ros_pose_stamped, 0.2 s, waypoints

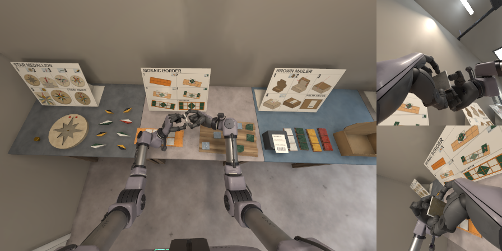R 501 1 245, -25 97 0, 89 23 -38, 27, tips 15 17 109, 23 73 110, 5 45 63, -12 43 56, -28 40 51. L 502 -1 245, 25 -97 -1, -37 -9 -93, 25, tips 15 -19 109, 23 -75 110, 5 -44 70, -11 -41 62, -27 -38 56. Base. Head -2 68. Camera 217 -2 881, 37 -1 -93, -3 -100 0
right_pose: {position: {x: 0.5013, y: 0.0009, z: 0.2445}, orientation: {x: -0.534, y: -0.465, z: -0.314, w: 0.632}}
right_gripper: {position: 0.0268}
right_thumb: {thumb_x: 0.0148, thumb_y: 0.0173, thumb_z: 0.1088}
right_index: {index_x: 0.0233, index_y: 0.0730, index_z: 0.1101}
right_middle: {middle_x: 0.0050, middle_y: 0.0452, middle_z: 0.0627}
right_ring: {ring_x: -0.0117, ring_y: 0.0425, ring_z: 0.0563}
right_little: {little_x: -0.0277, little_y: 0.0399, little_z: 0.0513}
left_pose: {position: {x: 0.5022, y: -0.0013, z: 0.2450}, orientation: {x: 0.224, y: -0.673, z: 0.704, w: 0.046}}
left_gripper: {position: 0.0254}
left_thumb: {thumb_x: 0.0151, thumb_y: -0.0188, thumb_z: 0.1086}
left_index: {index_x: 0.0234, index_y: -0.0747, index_z: 0.1096}
left_middle: {middle_x: 0.0050, middle_y: -0.0436, middle_z: 0.0698}
left_ring: {ring_x: -0.0114, ring_y: -0.0406, ring_z: 0.0619}
left_little: {little_x: -0.0271, little_y: -0.0376, little_z: 0.0564}
base: {forward: 0.0000, left: 0.0000, turn_left: 0.000}
head: {pan: -0.034, tilt: 1.187}

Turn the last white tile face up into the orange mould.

right_pose: {position: {x: 0.5011, y: 0.0013, z: 0.2448}, orientation: {x: -0.534, y: -0.465, z: -0.314, w: 0.632}}
right_gripper: {position: 0.0118}
right_thumb: {thumb_x: 0.0168, thumb_y: 0.0263, thumb_z: 0.1068}
right_index: {index_x: 0.0223, index_y: 0.0640, index_z: 0.1061}
right_middle: {middle_x: 0.0050, middle_y: 0.0452, middle_z: 0.0626}
right_ring: {ring_x: -0.0117, ring_y: 0.0425, ring_z: 0.0562}
right_little: {little_x: -0.0275, little_y: 0.0400, little_z: 0.0512}
left_pose: {position: {x: 0.5024, y: -0.0016, z: 0.2452}, orientation: {x: 0.224, y: -0.673, z: 0.704, w: 0.045}}
left_gripper: {position: 0.0107}
left_thumb: {thumb_x: 0.0161, thumb_y: -0.0299, thumb_z: 0.1057}
left_index: {index_x: 0.0225, index_y: -0.0638, index_z: 0.1060}
left_middle: {middle_x: 0.0050, middle_y: -0.0436, middle_z: 0.0654}
left_ring: {ring_x: -0.0115, ring_y: -0.0416, ring_z: 0.0579}
left_little: {little_x: -0.0271, little_y: -0.0376, little_z: 0.0535}
